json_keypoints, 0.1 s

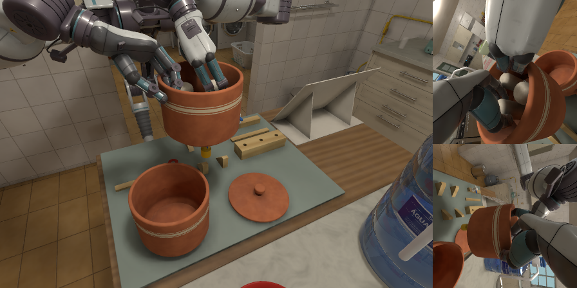R 797 -157 407, 66 30 -69, -36 93 6, 2, tips 23 49 152, 30 72 153, 6 72 157. L 760 -26 378, 3 37 -93, -100 9 0, 39, tips 22 -29 153, 32 -87 154, 6 -91 155. Base. Camera 1258 -280 656, -67 37 -64, 47 88 2
{"right": {"points": [718.1, -193.4, 489.7, 801.3, -167.8, 406.4, 793.3, -147.1, 407.7], "thumb": [22.8, 49.3, 151.6], "index": [29.7, 71.8, 153.0], "middle": [6.0, 72.0, 156.9]}, "left": {"points": [756.4, -69.6, 489.1, 730.7, -22.9, 377.6, 789.6, -28.2, 377.5], "thumb": [21.8, -29.5, 152.8], "index": [32.0, -87.0, 154.1], "middle": [6.1, -91.2, 154.8]}, "base": [0.0, 0.0, 0.000]}

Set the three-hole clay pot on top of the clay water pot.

{"right": {"points": [714.5, -194.9, 494.1, 798.0, -168.0, 411.7, 790.8, -149.4, 412.8], "thumb": [25.7, 75.4, 139.8], "index": [29.5, 57.5, 147.0], "middle": [6.7, 54.0, 148.3]}, "left": {"points": [754.2, -68.1, 493.0, 735.4, -21.3, 381.8, 779.5, -25.2, 381.6], "thumb": [20.1, -58.5, 143.8], "index": [30.2, -69.2, 149.3], "middle": [6.8, -76.4, 149.6]}, "base": [3.1, 2.5, -0.010]}
